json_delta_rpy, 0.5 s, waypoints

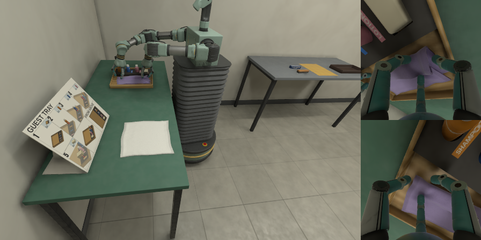R 648 -214 43, 20 -2 -98, -97 12 -20, 50, tips 0 -32 147, 28 16 147, -30 18 147. L 435 -189 43, 20 -3 -98, -97 11 -21, 52, tips 0 34 147, 28 -16 147, -31 -18 147. Base. Camera 559 1233 715, -25 -73 -64, -96 27 7

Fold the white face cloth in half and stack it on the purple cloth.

{"right": {"position": {"x": -34.1, "y": 57.1, "z": 52.4}, "rotation": {"roll": 1.4, "pitch": 6.8, "yaw": -11.7}, "grip": 0.34, "thumb": {"thumb_x": 0.0, "thumb_y": -0.1, "thumb_z": 0.0}, "index": {"index_x": 0.1, "index_y": -0.1, "index_z": 0.1}, "middle": {"middle_x": 2.4, "middle_y": -1.5, "middle_z": 0.0}}, "left": {"position": {"x": -21.2, "y": 100.2, "z": 52.6}, "rotation": {"roll": 1.7, "pitch": 6.8, "yaw": -11.8}, "grip": 0.33, "thumb": {"thumb_x": 0.0, "thumb_y": -2.3, "thumb_z": 0.4}, "index": {"index_x": 0.1, "index_y": -0.4, "index_z": 0.1}, "middle": {"middle_x": 4.0, "middle_y": 1.7, "middle_z": 0.0}}}
